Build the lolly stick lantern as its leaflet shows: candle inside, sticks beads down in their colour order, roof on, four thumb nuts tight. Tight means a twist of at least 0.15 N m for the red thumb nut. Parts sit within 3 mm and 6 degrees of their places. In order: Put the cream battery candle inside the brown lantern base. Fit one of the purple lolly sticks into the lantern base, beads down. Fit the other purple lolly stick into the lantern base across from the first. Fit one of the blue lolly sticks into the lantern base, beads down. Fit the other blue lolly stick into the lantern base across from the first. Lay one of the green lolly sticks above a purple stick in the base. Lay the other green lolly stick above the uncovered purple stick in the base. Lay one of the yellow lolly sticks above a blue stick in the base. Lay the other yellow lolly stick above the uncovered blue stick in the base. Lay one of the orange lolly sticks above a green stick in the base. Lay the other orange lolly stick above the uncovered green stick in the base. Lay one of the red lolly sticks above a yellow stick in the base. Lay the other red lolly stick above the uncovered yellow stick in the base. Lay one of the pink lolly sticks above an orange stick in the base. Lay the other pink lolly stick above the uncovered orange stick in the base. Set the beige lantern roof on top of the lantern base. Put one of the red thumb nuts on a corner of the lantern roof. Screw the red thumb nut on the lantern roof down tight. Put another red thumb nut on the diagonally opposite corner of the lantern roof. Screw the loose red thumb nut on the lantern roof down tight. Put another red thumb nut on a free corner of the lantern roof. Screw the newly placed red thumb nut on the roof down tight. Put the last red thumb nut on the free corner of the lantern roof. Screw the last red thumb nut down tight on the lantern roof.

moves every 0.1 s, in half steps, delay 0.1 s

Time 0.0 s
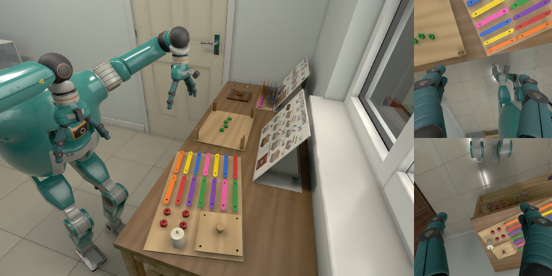C535 R409606387500600500555500583126t500425646i512574647m488574647e369561326 L478601462500600501445500417126t500575645i512426647m488426647e456560531

hold
B504501501
B515504503
B530508506
B543511509
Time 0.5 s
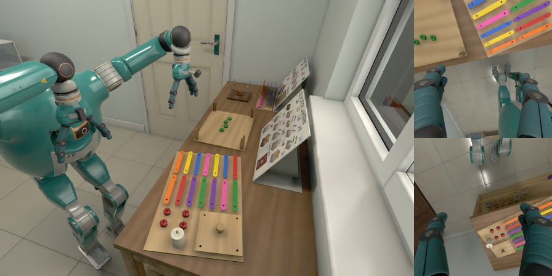C535 R413606387501600500555500584126t500425646i512574647m488574647e372561325 L481601462500600500445501416126t500575645i512426647m488426647e458560531

B551513511
B554514511
B553514510
B546512509
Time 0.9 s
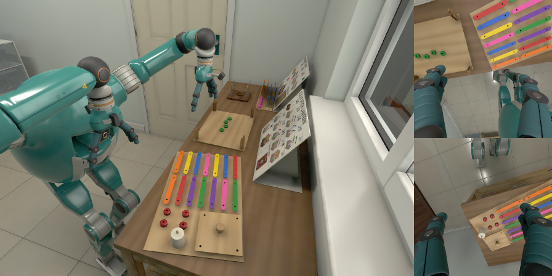C535 R435606382500600500552500585126t500425646i512574647m488574647e396561319 L501601459500600501448500415126t500575645i512426647m488426647e476560527

B535509508
B522506505
hold
hold
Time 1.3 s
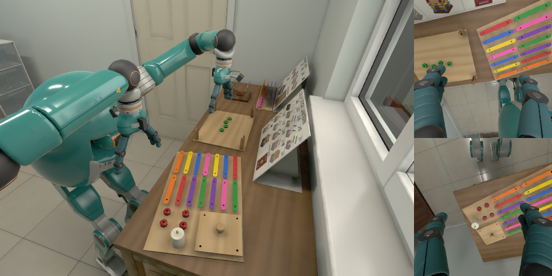C535 R453606378500600500550500586126t500425646i512574647m488574647e416561315 L517602457499600501450500414126t500575645i512426647m488426647e491560525

hold
hold
hold
hold
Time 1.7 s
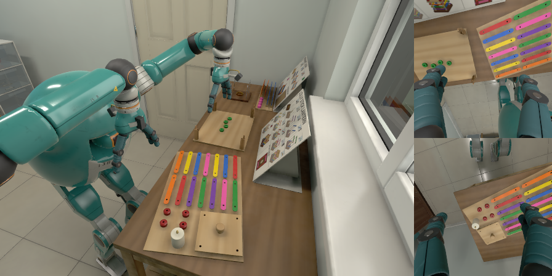C535 R452606378500600500550500586126t500425646i512574647m488574647e415561315 L516601457500600501450500414126t500575645i512426647m488426647e491560525

hold
R498500498 L498500498t500499500i500501500m500501500
R491500484 L494504480t500491500i500509500m500509500
R480500466 L488510457t500488500i500512500m500512500
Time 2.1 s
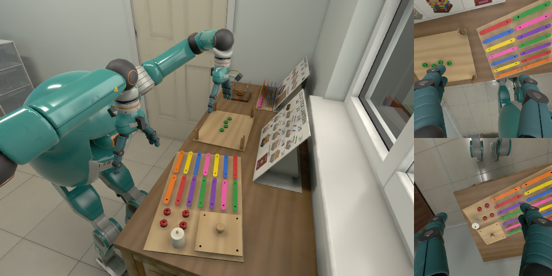C535 R452606378500600500550500586126t500425646i512574647m488574647e415561315 L516602456500600500450500414126t500574646i512427647m488427647e491560525

R465500440 L479516429t500489500i500511500m500511500
R454500420 L471520405t500491500i500511500m500511500
R448500411 L469520394t500493500i500511500m500511500
R448500411e391510463 L469522394t500494500i500511500m500511500
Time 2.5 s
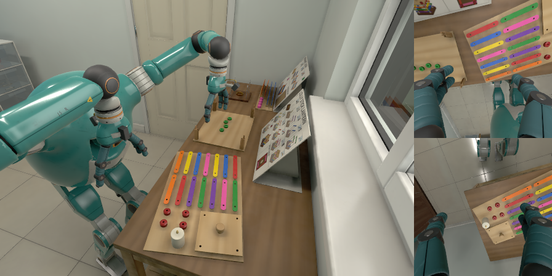C535 R444606364500600500550500586126t500425646i512574647m488574647e402563307 L511605439500600501449501414102t500561646i512441647m488441647e496556514

R448500413 L469524396t500494500i500511500m500511500
R448500413 L469522396t500494500i500511500m500511500
R448500411 L469522396t500493500i500511500m500511500
R448500411 L469522396t500492500i500511500m500511500
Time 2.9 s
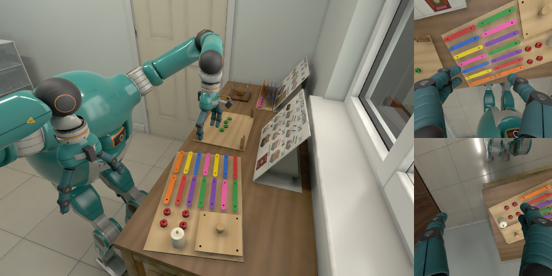C535 R434606347500600500550500586126t500425646i512574647m488574647e378566300 L505610419500600501450501414084t500554646i512453647m488453647e502552493

R448500411 L471522399t500491500i500505500m500505500
R450498411 L471522397t500491500i500505500m500505500e497500398
R449498413 L469522396t500491500i500503500m500503500e489502396
R448500413 L469522396t500492500i500503500m500503500e483506397
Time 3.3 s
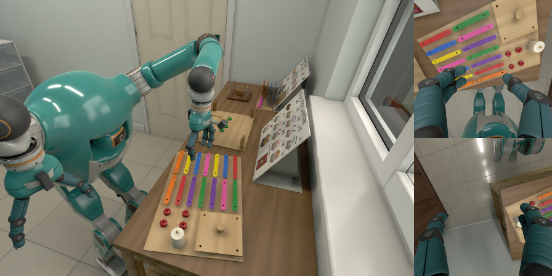C535 R422606327500600500550500586126t500425646i512574647m488574647e355568302 L498615396500600501450501414066t500545646i512462647m488462647e503552470

R448500411 L469524396t500496499i500507499m500507499
R448500411 L469524396t500497500i500501500m500501500
R448500413 L469522396t500494499i500505499m500505499
R451500417e462504519 L471524399t500499500i500498500m500498500
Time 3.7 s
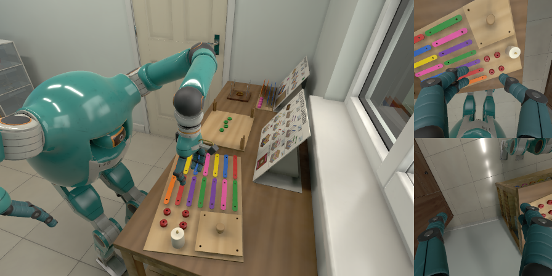C535 R411606307500600501550499586126t500425646i512574647m488574647e339568308 L491620373500600501450501414053t500538646i512467646m488467646e498555447

R461500436 L472536403
R476500457 L475550410
R488502477 L482574433t500501500
L489590459
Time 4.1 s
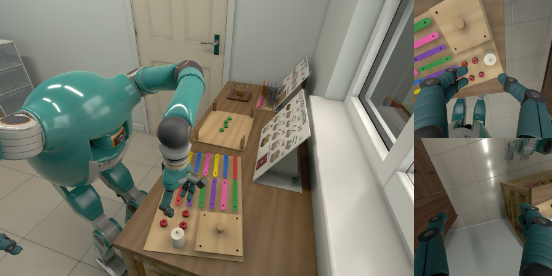C535 R402606292500600501550499586126t500425646i512574647m488574647e333568311 L484630350500600501450501414053t500536646i512466646m488466646e488563425

L497580481
L499554494e499520494
L500528500
hold
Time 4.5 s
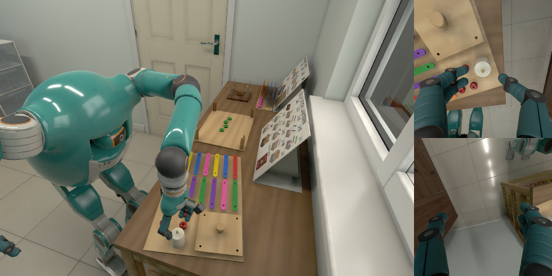C535 R402606292500600500550500586126t500425646i512574647m488574647e333568311 L483644346500600501450501414054t500536645i512465646m488465646e486573419

R500500500
hold
L500500500
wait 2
L498516502t500497500i500502500m500502500
